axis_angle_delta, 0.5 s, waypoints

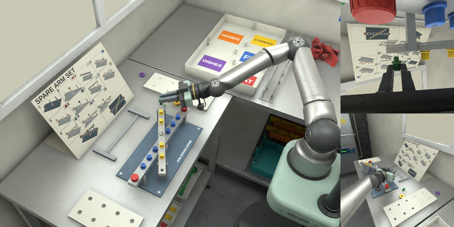R 656 47 139, 84 48 -25, -50 87 0, 13. Camera 168 891 1089, 32 -60 -73, -88 -48 0

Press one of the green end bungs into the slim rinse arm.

position: -0.1 0.2 -1.2; rotation: 0.67 -0.23 0.70 0.7; gripper: 0.0
